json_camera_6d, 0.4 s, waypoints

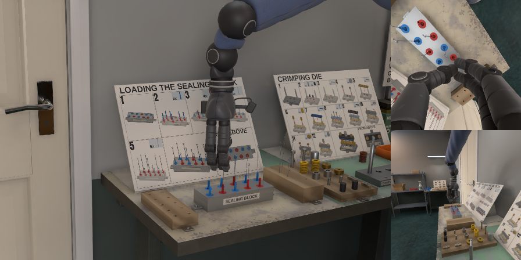R 63 81 1394, 0 99 16, -28 15 -95, 0, tips 0 -7 175, 15 6 178, -15 6 177. Base. Camera 559, 3 -96 -26
{"arm": {"position": [0.063, 0.081, 1.394], "rotation": [0.961, 0.048, -0.273, -0.277, 0.152, -0.949], "gripper": 0.000, "thumb": [0.000, -0.007, 0.175], "index": [0.015, 0.006, 0.178], "middle": [-0.015, 0.006, 0.177]}, "base": [0.000, 0.000, 0.000]}

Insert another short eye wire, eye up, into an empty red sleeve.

{"arm": {"position": [0.062, 0.092, 1.396], "rotation": [0.961, 0.046, -0.272, -0.276, 0.152, -0.949], "gripper": 0.000, "thumb": [0.000, -0.002, 0.173], "index": [0.015, 0.000, 0.176], "middle": [-0.015, 0.003, 0.176]}, "base": [0.000, 0.000, 0.000]}
